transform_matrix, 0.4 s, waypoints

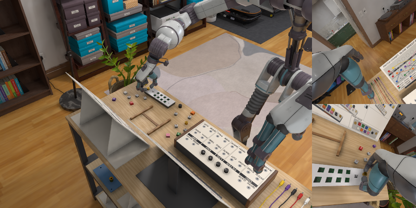R 627 -363 23, -20 3 -98, 96 -19 -20, 8, tips 24 37 133, 27 76 136, 9 55 79. L 770 487 483, 0 0 -100, -100 0 0, 119, tips 22 14 152, 30 -130 154, 6 -130 154. Base. Camera 1186 668 936, -38 -65 -66, -86 52 -1
right matrix: 0.195 0.961 -0.196 0.627 0.981 -0.193 0.028 -0.363 -0.011 -0.198 -0.980 0.023; gripper: 0.008; thumb: 0.024 0.037 0.133; index: 0.027 0.076 0.136; middle: 0.009 0.055 0.079
left matrix: -0.001 -1.000 0.000 0.770 -1.000 0.001 -0.001 0.487 0.001 0.000 -1.000 0.483; gripper: 0.119; thumb: 0.022 0.014 0.152; index: 0.030 -0.130 0.154; middle: 0.006 -0.130 0.154
base: 0.000 0.000 0.000

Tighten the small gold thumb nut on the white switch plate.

right matrix: -0.444 0.879 -0.177 0.631 0.896 0.436 -0.082 -0.363 0.005 -0.195 -0.981 0.023; gripper: 0.007; thumb: 0.024 0.038 0.133; index: 0.026 0.078 0.136; middle: 0.009 0.056 0.079
left matrix: -0.001 -1.000 0.000 0.771 -1.000 0.001 -0.001 0.487 0.001 0.000 -1.000 0.483
